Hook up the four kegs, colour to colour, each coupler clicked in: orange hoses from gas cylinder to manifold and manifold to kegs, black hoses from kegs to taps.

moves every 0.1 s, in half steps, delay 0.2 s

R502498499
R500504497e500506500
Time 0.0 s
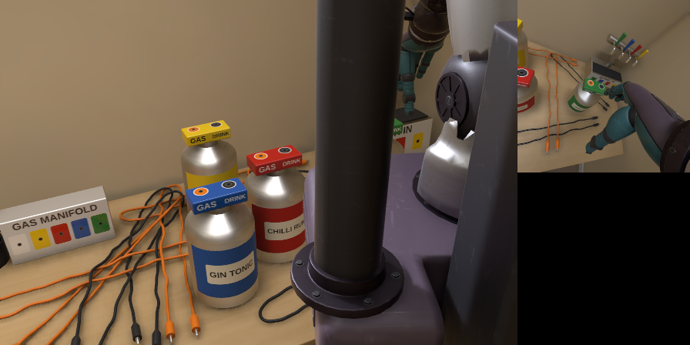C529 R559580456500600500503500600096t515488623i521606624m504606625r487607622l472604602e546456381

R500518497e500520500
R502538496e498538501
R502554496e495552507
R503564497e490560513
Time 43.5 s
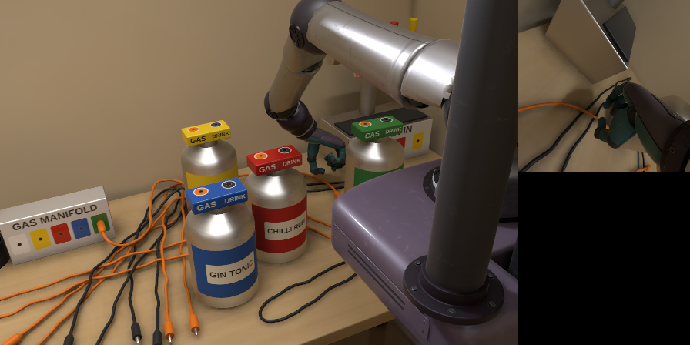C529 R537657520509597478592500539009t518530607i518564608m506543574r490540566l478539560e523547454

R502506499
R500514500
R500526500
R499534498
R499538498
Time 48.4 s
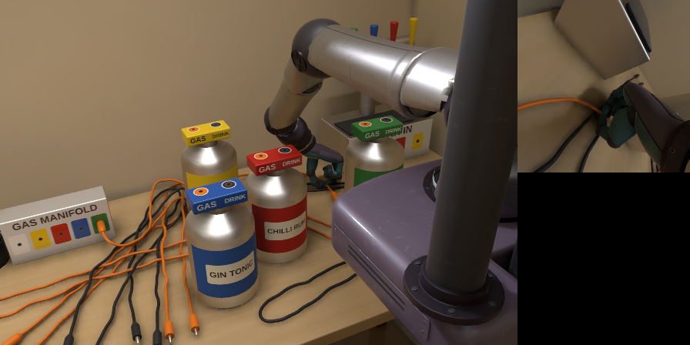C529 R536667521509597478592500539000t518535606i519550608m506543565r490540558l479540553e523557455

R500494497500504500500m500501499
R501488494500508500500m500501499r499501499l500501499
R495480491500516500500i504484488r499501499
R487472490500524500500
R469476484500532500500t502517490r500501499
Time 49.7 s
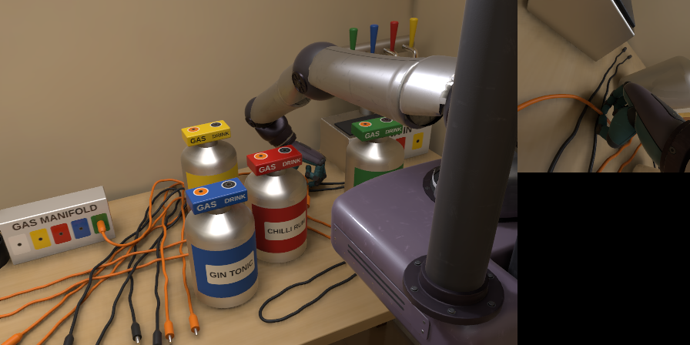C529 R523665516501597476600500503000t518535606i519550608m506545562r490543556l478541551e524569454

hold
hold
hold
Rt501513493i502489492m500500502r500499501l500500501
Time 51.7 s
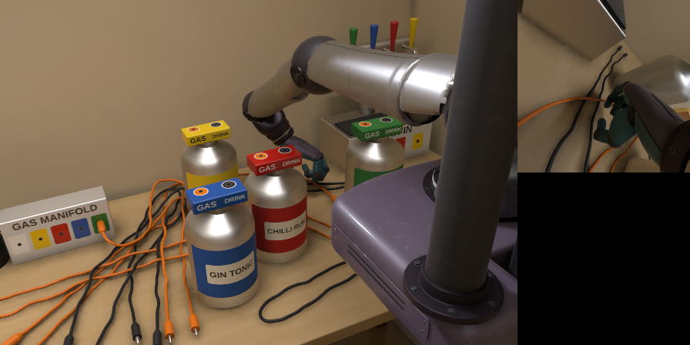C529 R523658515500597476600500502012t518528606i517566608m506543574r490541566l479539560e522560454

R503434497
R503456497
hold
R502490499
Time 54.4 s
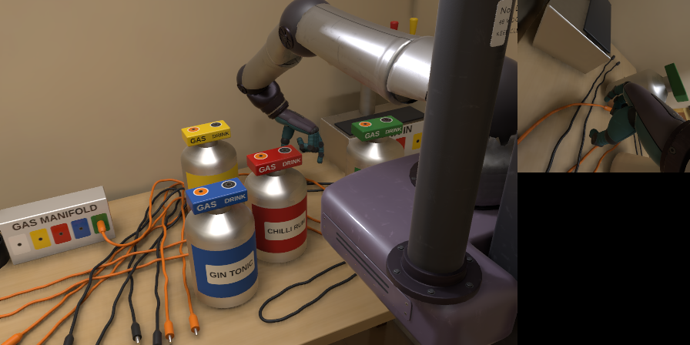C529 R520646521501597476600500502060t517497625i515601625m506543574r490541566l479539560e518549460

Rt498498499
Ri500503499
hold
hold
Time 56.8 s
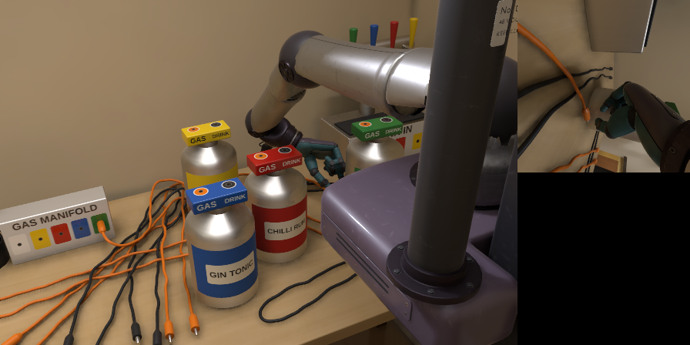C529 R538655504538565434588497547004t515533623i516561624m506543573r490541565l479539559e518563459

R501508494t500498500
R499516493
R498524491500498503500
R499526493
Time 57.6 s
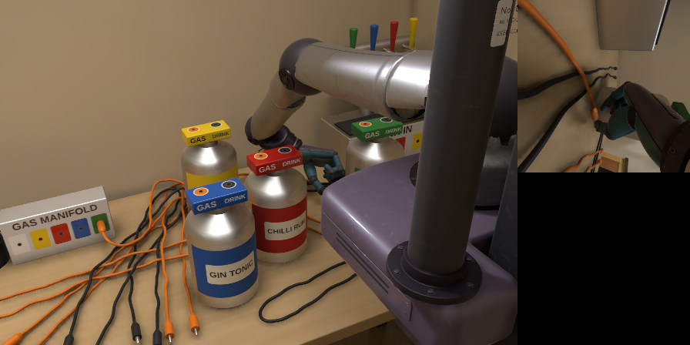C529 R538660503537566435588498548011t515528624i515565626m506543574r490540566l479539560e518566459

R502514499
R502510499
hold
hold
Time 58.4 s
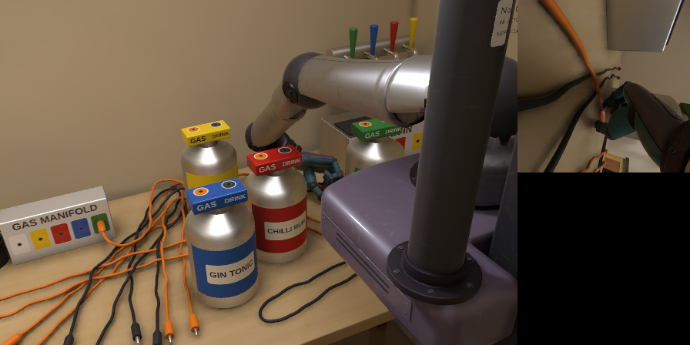C529 R538664503537566434588497548010t514528624i515564626m506543574r490540566l479539560e519572458

Rt501505500i501495500
Rt502505498i501494498r500500499
Rt503516494i503484493m500500497r500500497l500500498
Rt504526489i505474487l501500497
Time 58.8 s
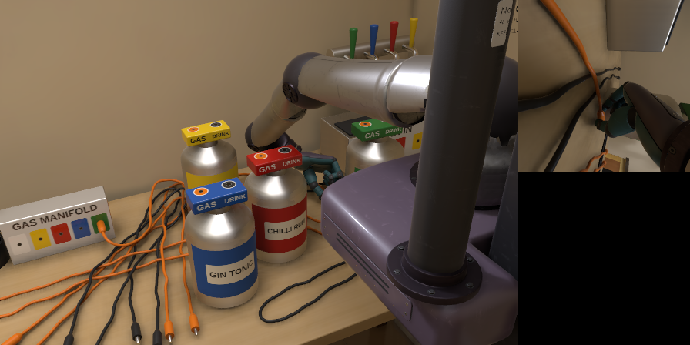C529 R538664503538566435588497548005t514532625i516560626m506543574r490540566l479539560e519572458

Rt504528488i505473487m500500497r500500497
Rm500500497r500500497l501501497
Rm500500497r500500497
Rm500500497r500500497l500500498
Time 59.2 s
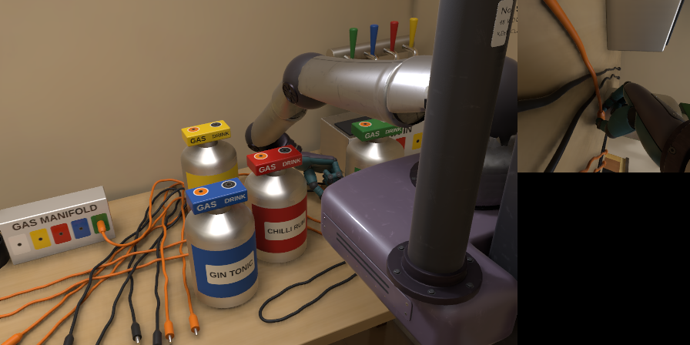C529 R538664503538565434588497548002t514534623i516558625m506543571r490540563l479539557e519572458

Rm500500497r500500497l500500498
hold
Rt504526489m500500497r500501497l500501498
hold
R500486497m500500497l500501498
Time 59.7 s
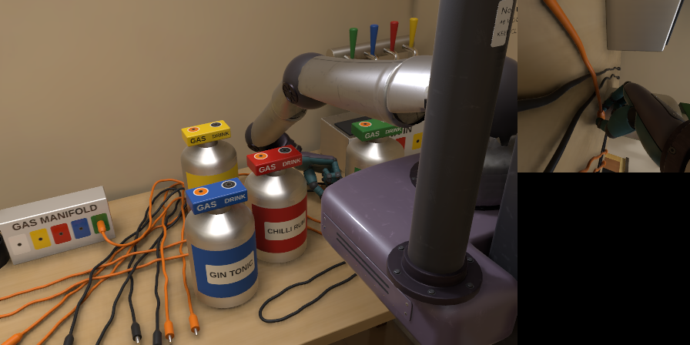C529 R538664503538565434588497548002t514534623i516558625m507544567r490540559l479540553e519572458

R497460497r499501498
R489424496t504523491i504477489m500501498
R473390496500500503500t503515495i502484494m500501498l500501499
R455370496495502512500t502511497i502489496r500501499
R432362494486504524500t502513496i502487495r500502499
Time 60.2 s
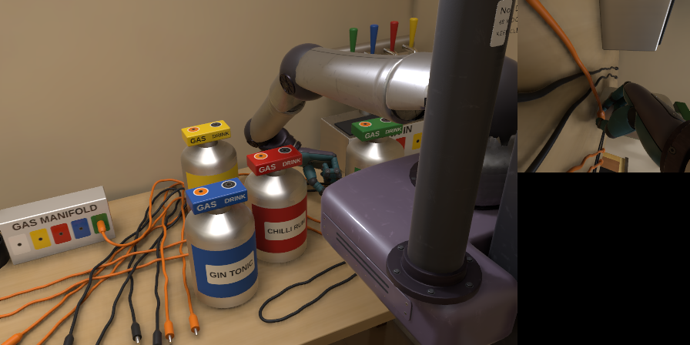C529 R537660503538566434588497548002t514534623i516558625m507544564r490542556l478541552e517566458

R417364494481504537500t502516495i502484494
R406372492480506545500t503520493i503482492r500501500e527402504
R400380492485504554500t503522492i504479491e531398500
R399390490496502561500t502519493i503482493
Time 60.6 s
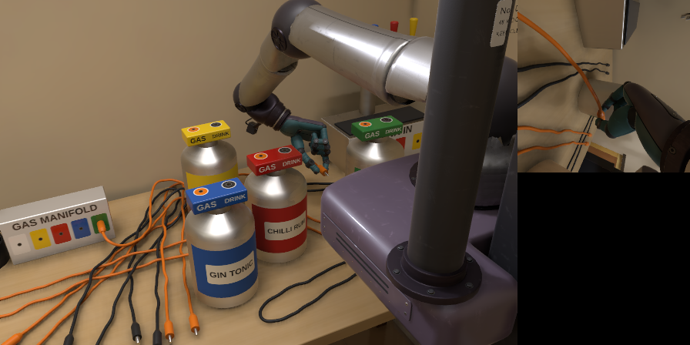C529 R527639502530566431588509546004t515533624i516558625m507545562r490543555l478542551e515546458

R400396489511500566500t502522492i503479491
R403402487525498568500t502520492i503481492
R405408485535496567500t502522492i503479491
R406412484544492565500t504524490i502476489
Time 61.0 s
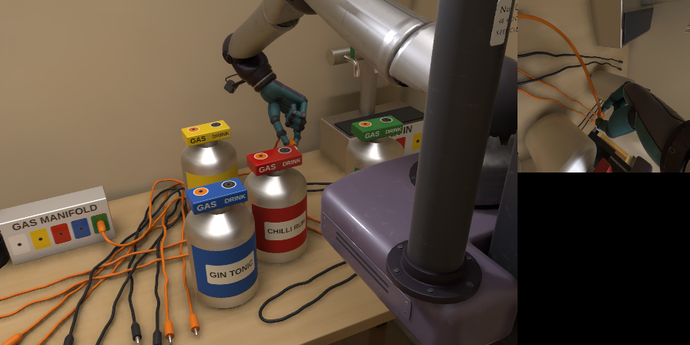C529 R510621501507569428581538545003t515533624i516558625m507545562r490543556l478542551e520527456

R409418484549492563500t504527489i504474488
R412424485556490558500i504474487
R415430482562492553500t505527489
R418436482569496546500
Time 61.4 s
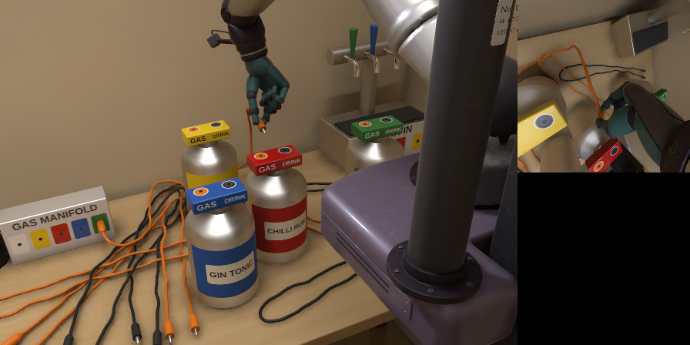C529 R491606500479582447559554560003t514534624i517558625m507545562r490543556l478542551e529498442

R421442483573500544500
R424450483574500543500
R431462482570500538500
R442474483562500534500
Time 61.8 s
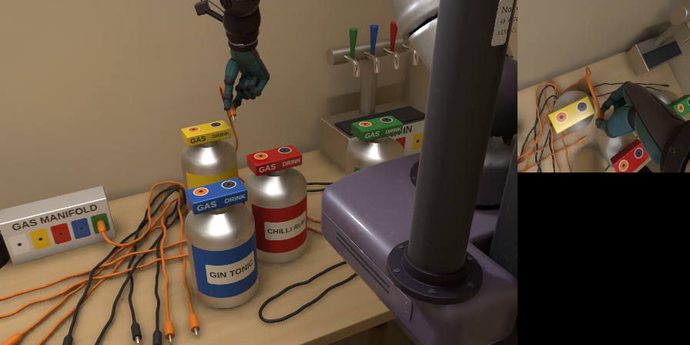C529 R478597499460588475546543578003t515533624i516558625m507545562r490543556l478542551e530487430

R453486484551500530500
R460494486547500529500
R463506489547500529500
R464514491549500527500t503525490i505477490
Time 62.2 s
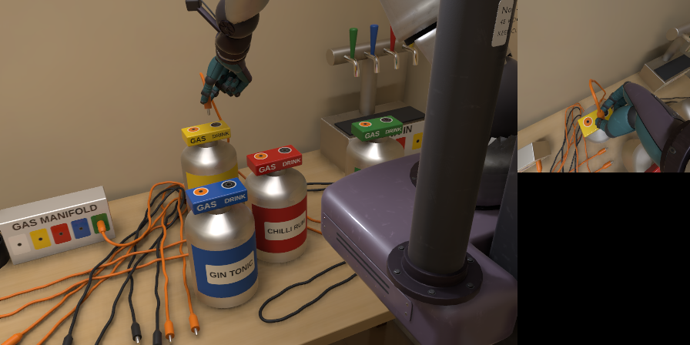C529 R467592497444582506540521589003t515533624i516558625m507545562r490543556l478542551e519484413

R471522493541500521500t503527488i505475488e360632387
R482528497e403612427
R493524501514500507500e447572464
Rt502523491i504478490
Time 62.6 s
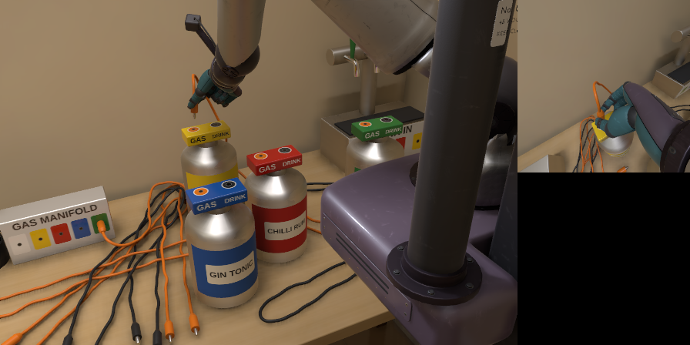C529 R461595496433570524538505592003t515533624i516558625m507545562r490543556l478542551e495499394

Rt501515495i503485494m500501500
Rt500511496i501489496
hold
R503500497i501488496
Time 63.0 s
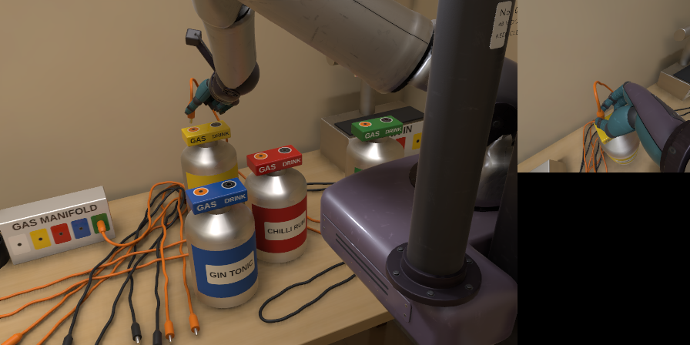C529 R459598497431566528538500593003t515534624i517558625m507545562r490543556l478542551e488508389

hold
hold
hold
hold
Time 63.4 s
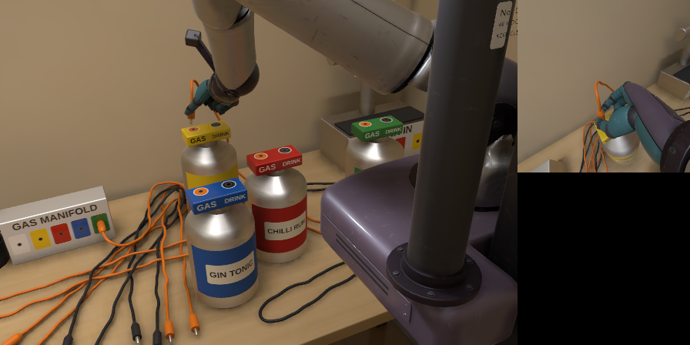C529 R459598497431566528538500593004t515533623i516559625m507546562r490543556l478542551e488508389

hold
hold
hold
hold
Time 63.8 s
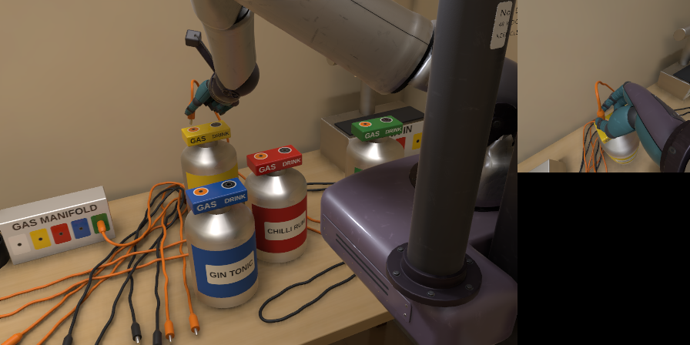C529 R459598497431566528538500593004t515533623i516559625m507546562r490543556l478542551e488508389

hold
hold
hold
Rt499511497i502487495
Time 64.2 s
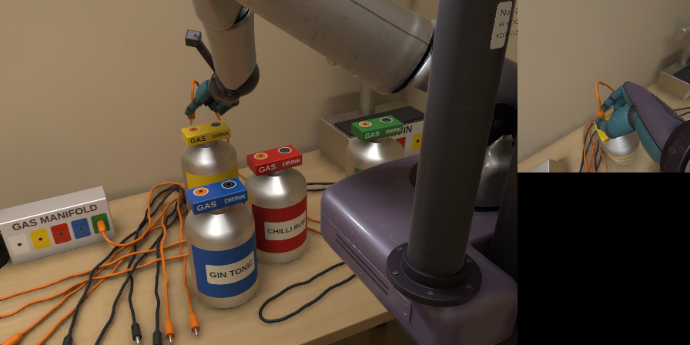C529 R459598497431566528538500593004t515533623i516559625m507546562r490543556l478542551e488508389

hold
hold
hold
hold
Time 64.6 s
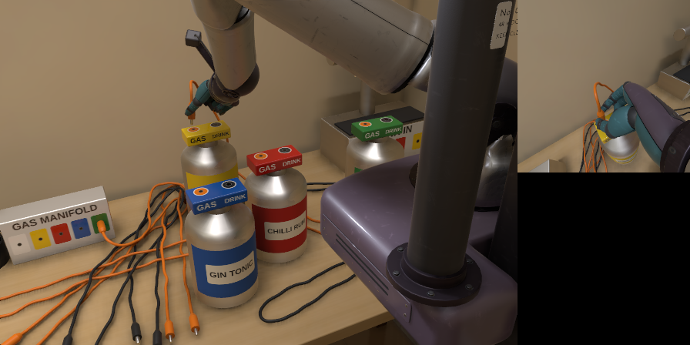C529 R459598497431566528538500593004t514533624i516558625m507546562r490543556l478542551e488508389

hold
hold
hold
hold
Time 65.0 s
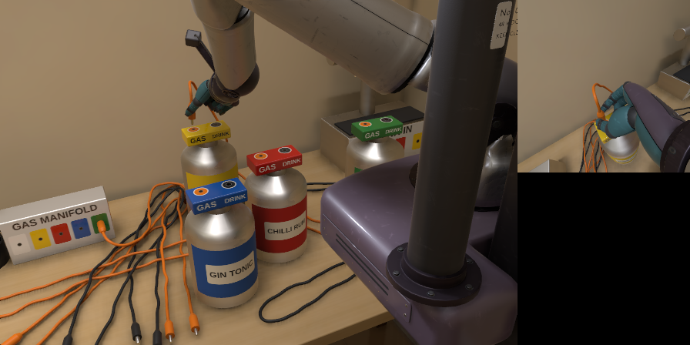C529 R459598497431566528538500593004t514532624i516558625m507546562r490543556l478542551e488508389

hold
Rt502513496i502489496
hold
hold
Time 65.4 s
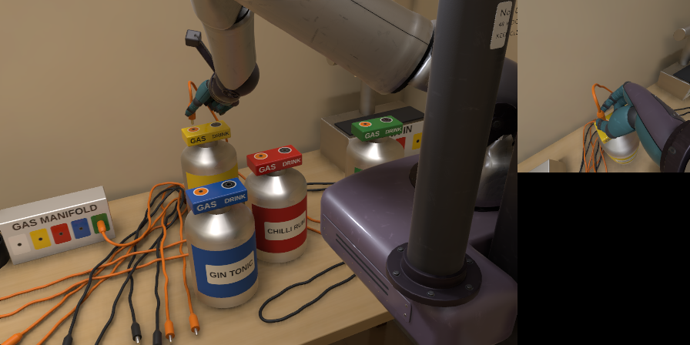C529 R459598497431566528538500593004t513532624i516558625m507546562r490543556l478542551e488508389

hold
hold
hold
hold
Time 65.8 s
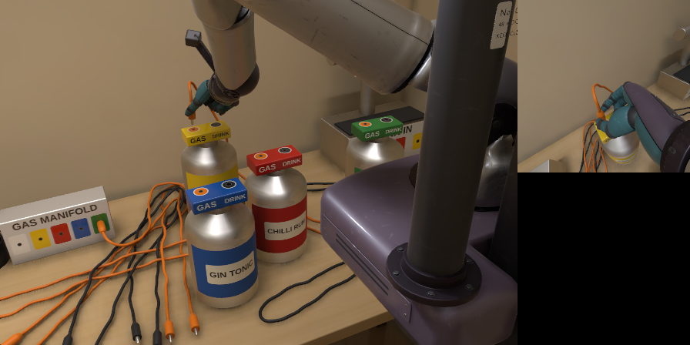C529 R459598497431566528538500593004t514533624i516558625m507546562r490543556l478542551e488508389

hold
hold
hold
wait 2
R503500500503500497500
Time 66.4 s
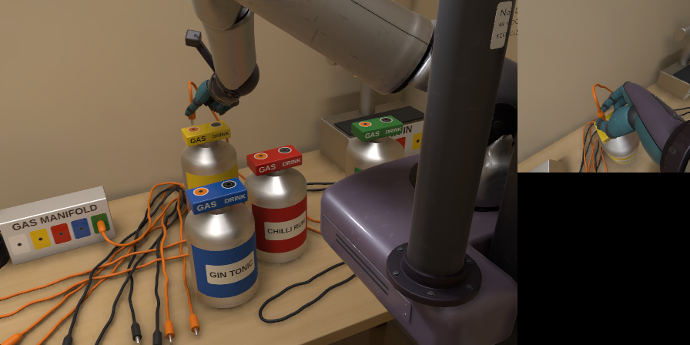C529 R459598497431566528538500593004t514533624i516558625m507546562r490543556l478542551e488508389

R501504502505500493500
R500510503505500491500
R500512503505500491500
R501512502
R503512500
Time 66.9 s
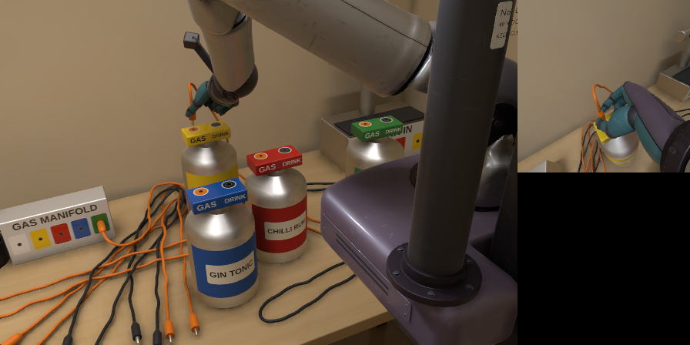C529 R459599497433568529538498593004t514533624i516558625m507546562r490543556l478542551e487510388

R504514499
R503514497
R503514497
R502514496
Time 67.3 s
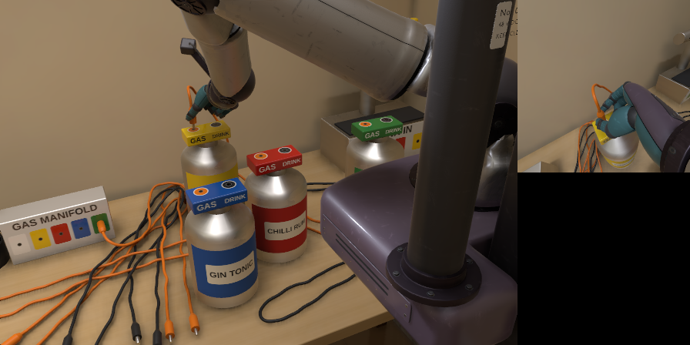C529 R459601497435569530538495592004t514533624i516558625m507546562r490543556l478542551e484514387

R502514496t502513496
R502516496t502516495i502485495
R503516497t503520493i503481492
R505518496t503523491i504478490
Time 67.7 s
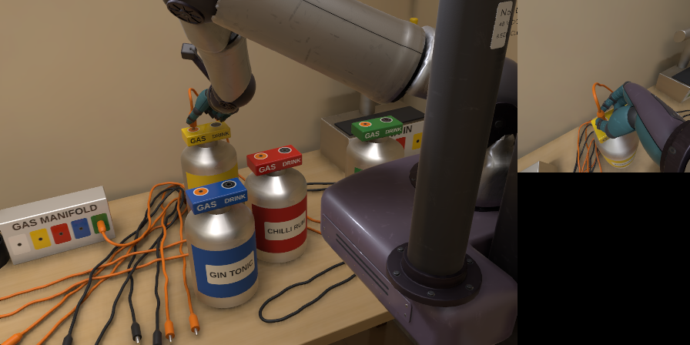C529 R459603497434569530538495592004t515533624i516558625m507546562r490543556l478542551e483516387

R505520496500500500500t503526489i505474488
R505522496t502528488i505473487
R503526497
R503524497
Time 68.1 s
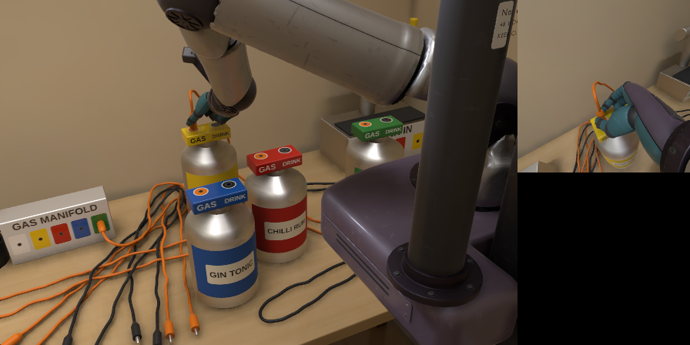C529 R459605497434568531538495592003t517534624i516558625m507546562r490543556l478542551e483517387

Rt500527488
hold
Rt501527488
hold
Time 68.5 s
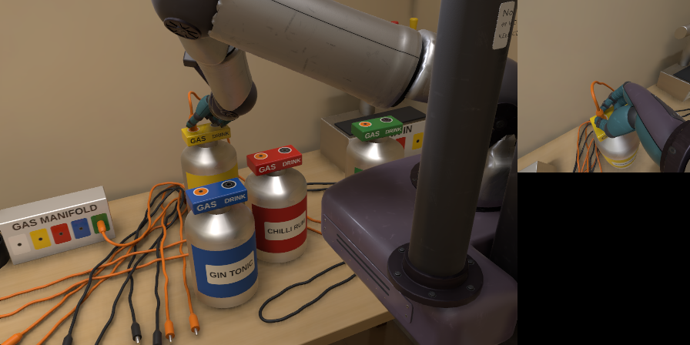C529 R459606497434568531538495592003t518534623i517558625m507546562r490543556l478542551e482519387

hold
R503512497t500514495i502485494
R503508497t499500500i500499500
R502502499t499498500i499502500
R502494499t498496500i499503500
R502484499t499497500
R506478498
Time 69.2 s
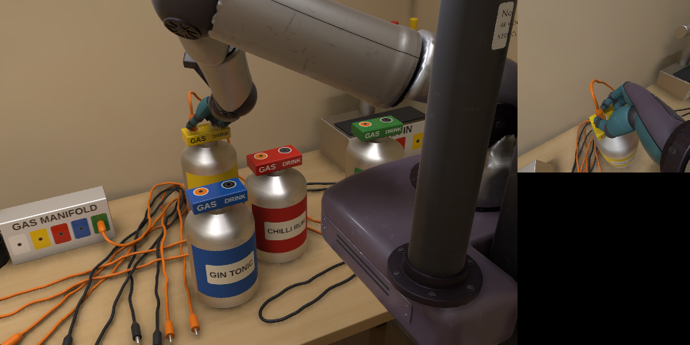C529 R460607497434569531538495592005t519533624i517561625m507546562r490543556l478542551e482519387

R515468493
R528454487
R543432480
R552414478t499499500i499501500m500499504r500499502l500499501e552414478
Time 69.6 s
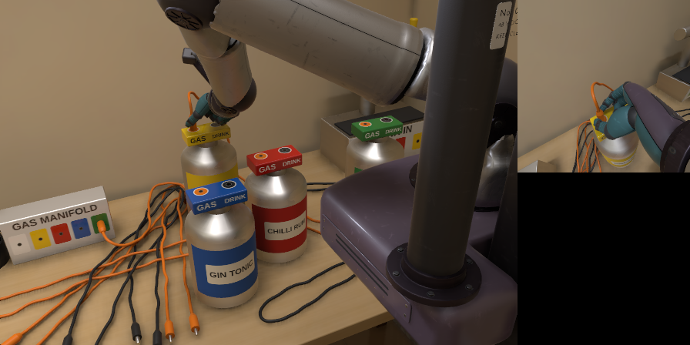C529 R460604497434569531538495592009t518530624i517562625m507546562r490543556l478542551e483516387

R549404478i499502500m500498507r500498506l501498505
R540406482t498499500i499502500m500499508r500498504l500499504
R531420487t498499501i499502500m500499506r500497504l501498504
R525438490m500500505r500498504l501498503
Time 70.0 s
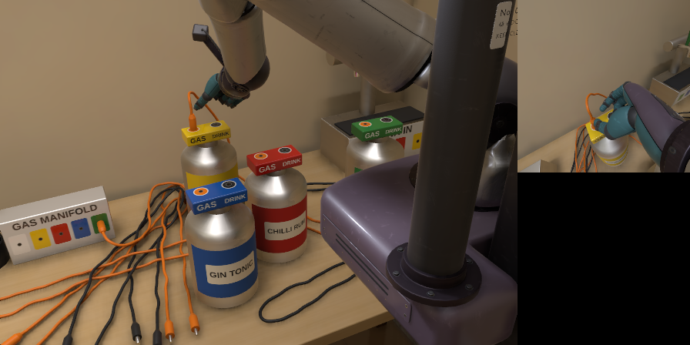C529 R467592494434569531538495592009t517530624i516563625m507544566r490542558l478541552e491504384

R518462493
Rl500500502
Rm499500501r500500502
Rl500500501
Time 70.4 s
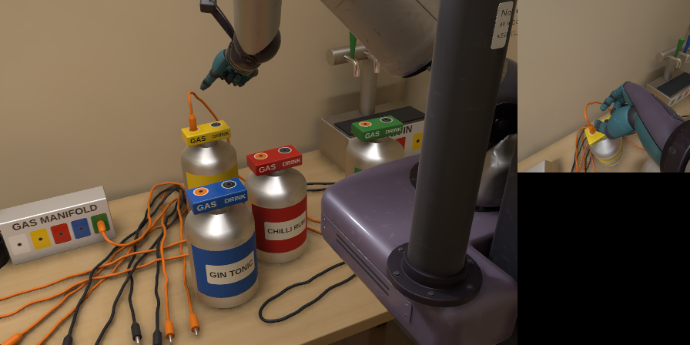C529 R471581492434569531538495592011t515528625i515565625m507543573r490539563l479538557e500493382

Rl500500501
Rm500500501r500501501l500500501
R503498497t500499500i500502501
Rt499490502i500512503m500501512
Rt499476502i501525502m499513534
Rt500466499i504532499m497544548
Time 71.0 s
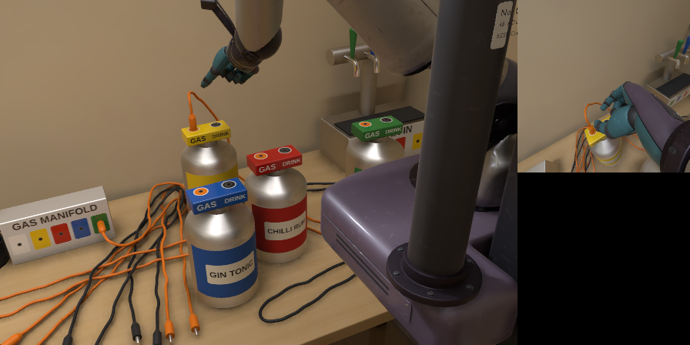C529 R471580492434569531538495592012t515528625i516567626m506543574r490540566l478539559e501492382

Rt501469496i507528496m498557538
Rm501548518
Rt500491498i505507498m502527502
hold
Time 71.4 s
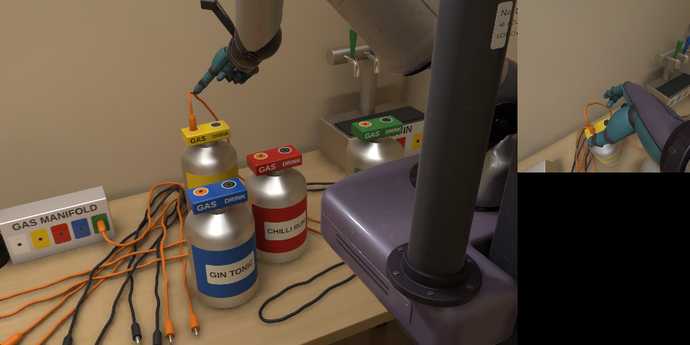C529 R471580492434569531538495592087t515494624i520602625m504589625r490540566l478539559e501492382

Rt500499500i501501500
hold
hold
R527488504500500497500t500511501i500490501m501493500
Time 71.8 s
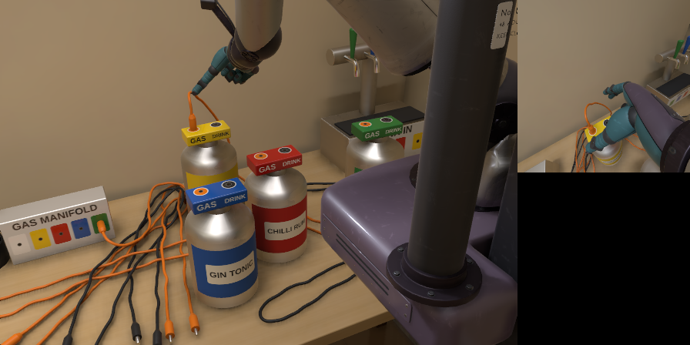C529 R471580492434569531538495592096t515488623i524606624m506606625r490540566l478539559e501492382

R555476509499498496500t500517501i500488501m501488500
R595466518495498488500i500487500m500488500
R624462522492496484500t500513500i500488500m500488500e603422550
R647468527491496479500t500514500i500487500m500488500e622420557
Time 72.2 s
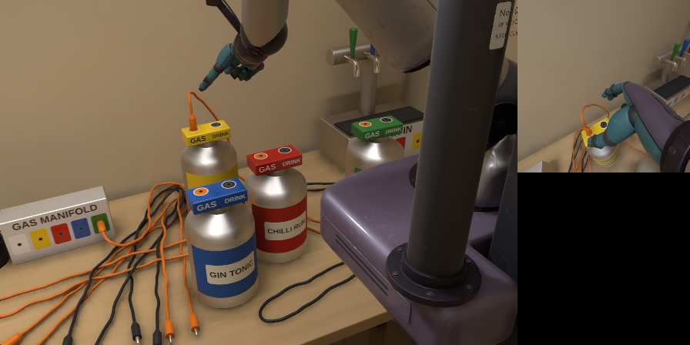C529 R475578492435570530537495593081t515500624i524595625m507597625r490540566l478539559e503490383

R659476527491494476500t500515500i500487500m500488500e632428562
R665490527490494475500t500514500i500488500m500488500e632440562
R668500527490494475500t500510500i500488500m500488500e625456560
R668510530490494475500t500508500i500488500m500488500e604472557
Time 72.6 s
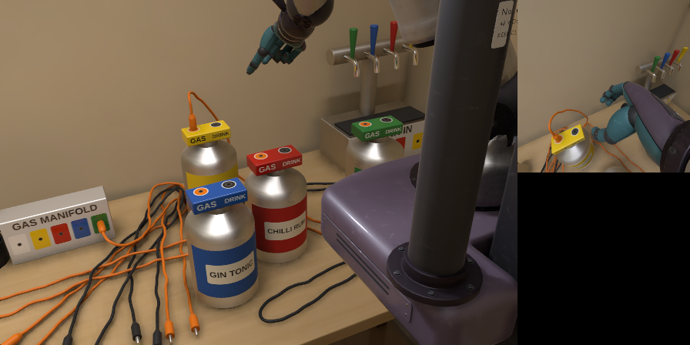C529 R502574497445580524534495594046t515519624i524578625m506581625r490540566l478539559e526475394

R668520530491494474500t500507500i500493500m500488500
R665532530491494474500t500502500i500495500m500495500
R662546527491496474500t500502500i500497500m500495500
R657558526490496475500t500503499m500498499
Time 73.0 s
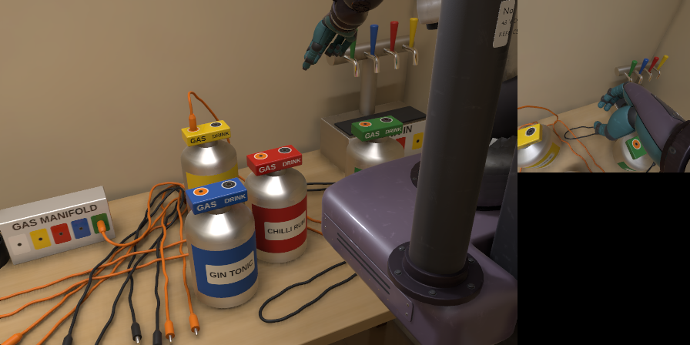C529 R526577501454587518531496595026t515527624i524568625m506568625r490540566l478539559e538472401

R654568526491496476500t501513497i499493499m500493498r500500498l501501498
R649576527491496476500t500504499i500498499m500498499r499500500l501500500
R645586525492496478500t501510498i499494499m500495499r500500498l500501499e483566621
R638596523494496477500t499494502i501504501m500503502r500500501l500500501
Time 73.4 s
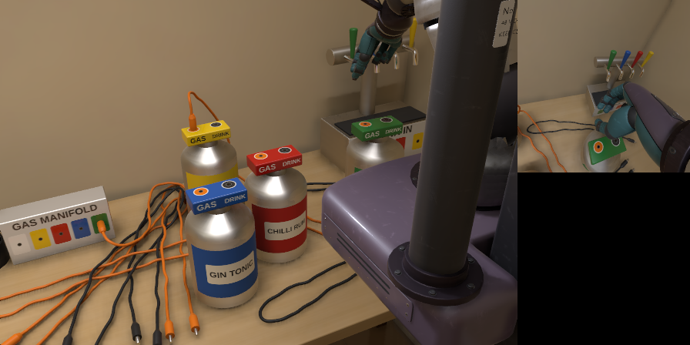C529 R551586506466593512528497596014t516533623i523562625m506563624r490540565l479539558e540475414

R633604523495496478500m500503501l500500501
R624612522495496478500t499492502
R619620521493496479500m500501500
R609630519495496481500e519622617
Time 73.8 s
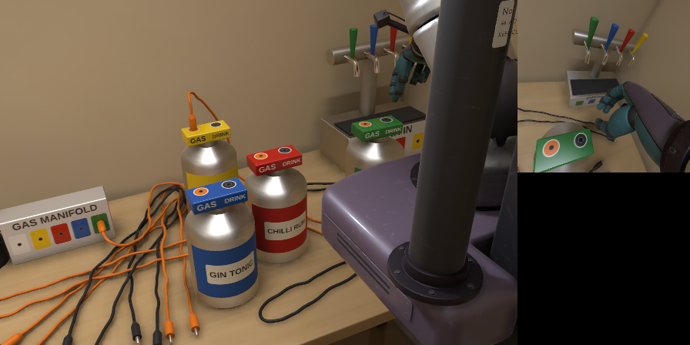C529 R576604510480598507525498597020t515530624i524565626m506565625r490540566l479539559e539491439

R601636518496496483500e524634610
R589644517496496483500e522642599
R580646515497498484500e526644585
R564640512497498487500e524634566
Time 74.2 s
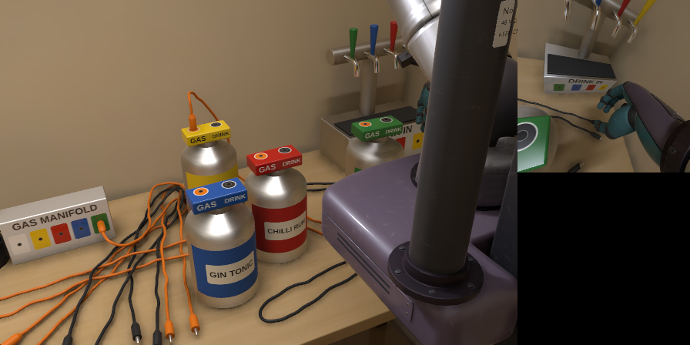C529 R592623513488599504522499597022t515528625i524565626m506565625r490540566l479539559e542506453

R549626509e524622551
R532602507
R519576505
R508546504
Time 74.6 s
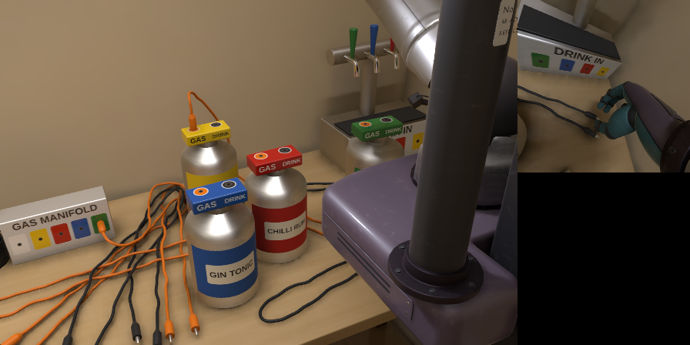C529 R603646515495600501521500598022t515528625i524565626m506565625r490540566l479539559e547528466

R503522500502500499500
hold
hold
hold
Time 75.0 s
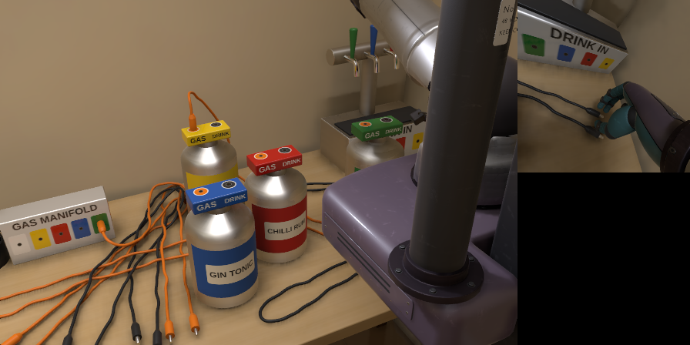C529 R604654516495600502521499598022t515528625i524565626m506565625r490540566l479539559e549537469

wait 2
R499470498502498499500
R496444498500492497500
R490426500499472493500
R484434500498454491500e495460488
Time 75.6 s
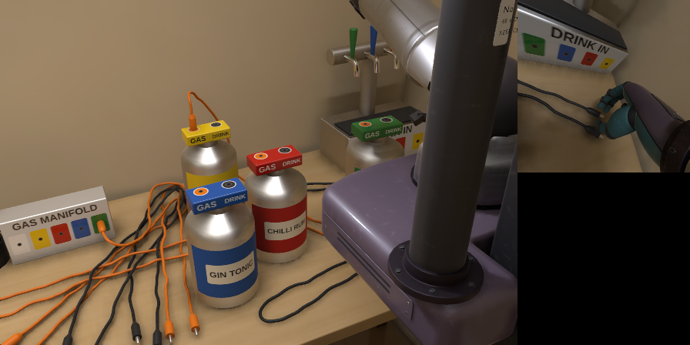C529 R604653516495600502521499598022t515528625i524565626m506565625r490540566l479539559e549537469

R484484503500448490500
R488536505498454491500
R495568507
R499570506500486497500
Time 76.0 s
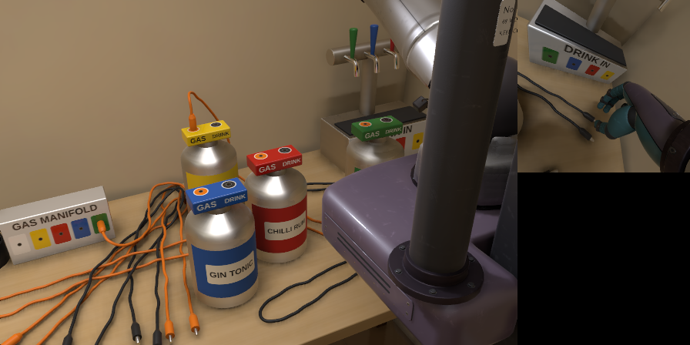C529 R602643516500600501501499600022t515528625i524565626m506565625r490540566l479539559e548530467

R501546504
R500524500
hold
hold
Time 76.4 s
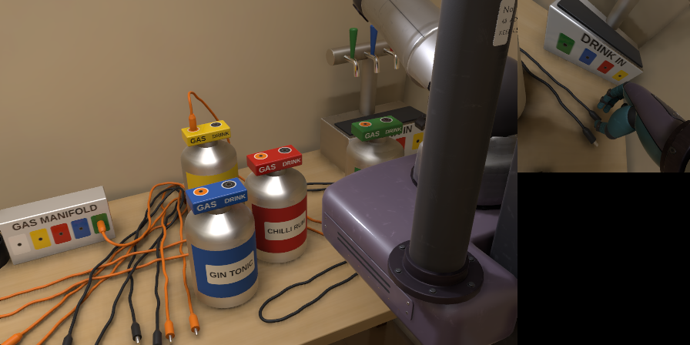C529 R602654517502600501489500599022t515528625i524565626m506565625r490540566l479539559e550539469

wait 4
R499498498
hold
hold
R501506502500498500500
R502514506
